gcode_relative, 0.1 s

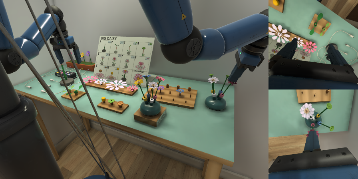R 480 -458 163, 17 23 -96, 97 14 21, 0. L 326 294 211, 10 3 -99, -29 96 0, 94. Base. Camera -201 -403 455, 75 45 -48, 48 -87 -7

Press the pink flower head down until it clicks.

T1 G91 G1 X0.4 Y1.5 Z-2.4
